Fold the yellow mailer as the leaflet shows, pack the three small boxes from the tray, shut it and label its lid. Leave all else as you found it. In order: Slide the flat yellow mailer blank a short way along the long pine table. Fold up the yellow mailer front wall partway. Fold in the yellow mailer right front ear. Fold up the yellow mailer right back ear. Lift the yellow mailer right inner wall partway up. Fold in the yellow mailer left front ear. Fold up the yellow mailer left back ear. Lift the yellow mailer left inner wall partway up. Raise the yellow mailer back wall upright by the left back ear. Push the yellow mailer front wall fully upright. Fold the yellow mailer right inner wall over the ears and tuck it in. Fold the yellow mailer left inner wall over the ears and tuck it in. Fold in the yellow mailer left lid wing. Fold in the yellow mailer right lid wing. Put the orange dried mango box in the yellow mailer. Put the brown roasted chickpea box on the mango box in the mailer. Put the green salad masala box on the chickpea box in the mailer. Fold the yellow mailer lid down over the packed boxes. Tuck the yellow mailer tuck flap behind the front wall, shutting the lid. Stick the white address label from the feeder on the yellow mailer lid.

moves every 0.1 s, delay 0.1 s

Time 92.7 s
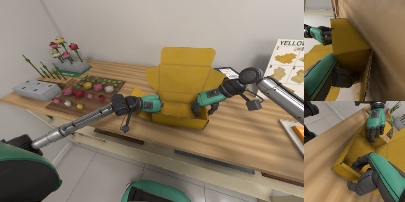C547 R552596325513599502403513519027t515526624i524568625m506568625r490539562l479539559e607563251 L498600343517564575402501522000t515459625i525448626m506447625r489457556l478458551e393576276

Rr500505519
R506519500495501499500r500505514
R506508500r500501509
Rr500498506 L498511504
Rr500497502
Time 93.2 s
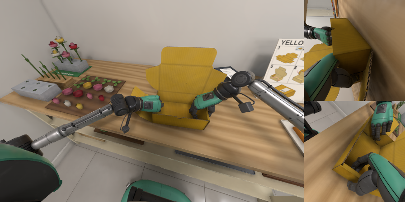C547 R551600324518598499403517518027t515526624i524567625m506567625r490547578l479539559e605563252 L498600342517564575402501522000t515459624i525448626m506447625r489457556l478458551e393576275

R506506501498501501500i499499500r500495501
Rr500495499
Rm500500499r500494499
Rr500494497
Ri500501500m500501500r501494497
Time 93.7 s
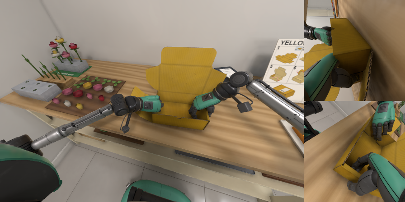C547 R551601324519598498403519517026t515526624i523566625m506567625r489545577l479539559e605563252 L498600342517564575402501522000t515459624i525448626m506447625r489457556l478458551e393576275

Ri501501500r501495495
Rr501495496
Rr501495494
Rr501495495
Rr501496494
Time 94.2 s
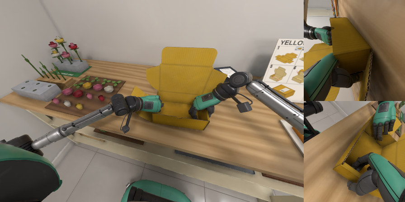C547 R551601324518598497403519517026t515526624i524566625m506568625r489542573l479539559e605564252 L498600342517564575402500521000t515459624i525448626m506447625r489457556l478458551e393576275

Ri500502500r501496495
R504500502500502501500t500498500i500505500m500503500r501496495 Lt506461477i493520490m499516490
R501496502499503499500r501496494 Lt505463479i493519491m499515491
R499490502i499506501r500496494 Lt505464480i494518491
R499484502501502504500 Lt505465482i494518492m499514492
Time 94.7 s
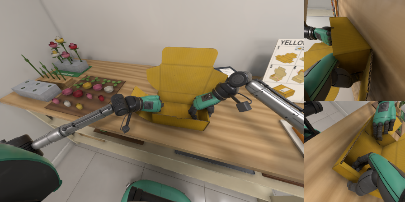C547 R551601324520598496404520518030t515525624i524569625m506570625r490540567l479539559e604563253 L498600342517564575402500522000t515459624i525448626m506447625r489457556l478458551e393576275

R500482501502501509500i500499500r500499496 Lt504466482i494517492
R503484500503501514500m500499500r500499497 Lt504467483
R504488500503501517500e509501484 Lm497513492
R503493500503500518500m500499500r500501500 Lt503467483i492515493m496512493
R502497500503500518500r500502502
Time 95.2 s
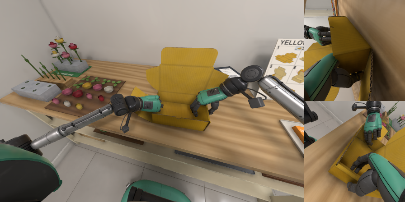C547 R550593324504600499402504520032t515523624i524571625m506570625r490537562l479539559e607563249 L498600342517564575402500522000t516460625i528449625m509448624r489457556l478458551e392575275

R502499500503500518500r500502503
R502499500503500518500
R502499500503500518500
R501500500502500515500t501502500r500501501
R500501501501500508500
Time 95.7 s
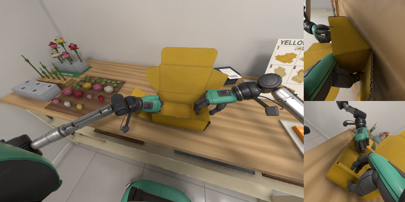C547 R550592323473596505406473518033t514522624i524570625m506570625r490539564l479539559e608567241 L498600342517564575402500522000t516460625i528449625m501448624r489457556l478458551e392575275

hold
R499501502500500500500t502504500r499501501
R499501501
hold
Rt500501500i500495500m500495500
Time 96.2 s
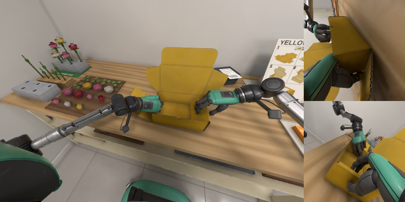C547 R551592323466594507408466518033t515522625i524570625m506570625r490540566l479539559e608569240 L498600342517564575402500522000t516460625i528449625m501448624r489457556l478458551e392575275

R499502500
R499502500500501500500m500495500
R500502500i500495500m500494500
R500503500i500495500m500499500
R500503500499501500500t501505499i500499500m500499499
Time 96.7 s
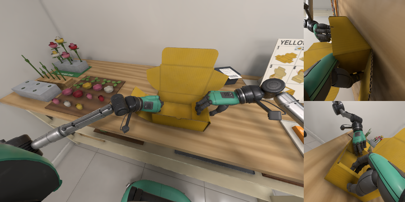C547 R551592323466594507408466519030t514521625i524566625m506565626r490540566l479539559e608569239 L498600342517564575402500522000t516460625i528449625m501448624r489457556l478458551e392575275

R501502499t502513498i499497499m500496498r500500499l500500499
R501502499500501500500t502520495i499494498m499492497r500500497l500500497
Rt503522494i498490497m499490496l501500497
R500502500i499492497r500500497
R499502500t503517495i499492497m500492497r500500497l501501498
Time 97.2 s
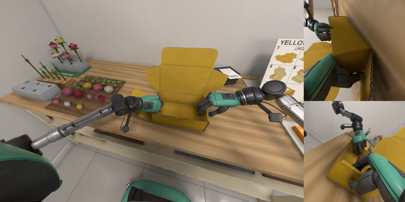C547 R551593322466594508408466520014t514531623i523560624m506559624r490540563l479539557e609569237 L498600342517564575402500522000t516460625i528449625m501448624r489457556l478458551e392575275

Ri500495499m500495499l501500498
Rr500500497l500500498
Rt503516495i499496499m500496499l500500498
Rt503517495i499495499m500495499r500501497l500500498
R497504501499500499500i499494498m500494498l500501498
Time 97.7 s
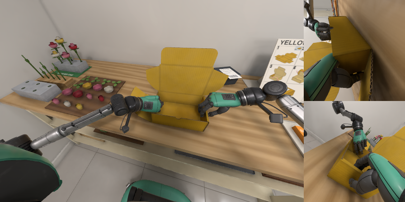C547 R552593322467594508408466520006t514534623i523555623m506555623r490540560l479540554e609569237 L498600342517564575403500522000t516460625i528449625m501448624r489457556l478458551e392575275

R497508501499500496500r500501498l500501498
R497511502498500493500t502517494r500501498
R497513502497500491500l500501499
R497516502497500490500r500501499l500501499
R497519501496500489500t503517494r500501499
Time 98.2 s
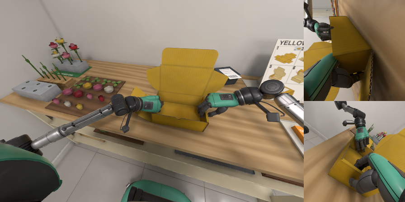C547 R552595322474596507406474521005t514535623i523555624m506555623r490542557l478541552e609568239 L498600343517564575402500522000t516460625i528449625m501448624r489457556l478458551e393576276

R497520501496500491500
hold
hold
R498519501496500499500t502515495
R498519501496500498500t501507498i499497499m500497499r500500501
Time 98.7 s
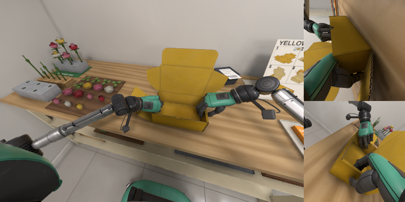C547 R552595323485599506404484522004t515536622i523555624m506555624r490543554l478542551e609566241 L498600343517564575402500522000t516460625i528449625m501448624r489457556l478458551e393576276

R499520501496499497500t500499500i500501500m500500501r500500501
R499520500496499497500m500501500
Rt500499500i500502500m500502500r500500501
R500519500495500498500t500499499i500503500m500503499
Rt500498500i500504500m500504500
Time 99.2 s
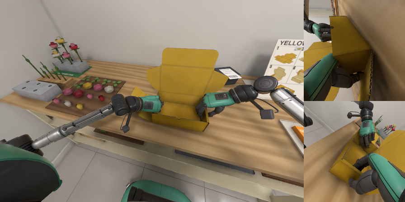C547 R552596323488599506403487521009t515533623i523557624m506556624r490543553l478542551e609566241 L498600342517564575402500522000t516460625i528449625m501447624r489457556l478458551e393576276

Rt500494501i501507501m500508501r500498507l500499501
Rt500493501i501507501m500508501r500498512l501498505
R502518499t500499502i501501502m500499502r499498516l501497509 Lt503469485i492513494m504511494
R502515500t500504501i500498501m500497501r499499513 L498509503t503472487i493511495m504509495
R501513501t500505501 L498507503t502474489
